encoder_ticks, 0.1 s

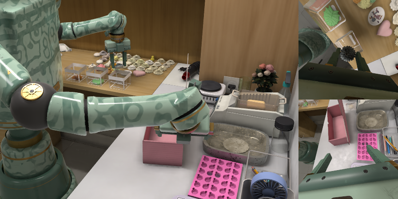R joints 68 35 -60 58 133 -94 -50, 577 -195 214, -3 67 -74, 100 3 -1, 110. L joints -23 36 33 117 92 -129 -19, 243 497 114, 1 -1 -100, 85 53 0, 47. Torso joints 372. Camera 586 -891 684, -12 87 -47, 99 14 0
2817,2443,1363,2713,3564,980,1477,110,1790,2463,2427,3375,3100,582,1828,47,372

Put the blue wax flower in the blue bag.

2818,2442,1363,2712,3564,980,1477,110,1806,2442,2415,3350,3058,602,1790,42,372
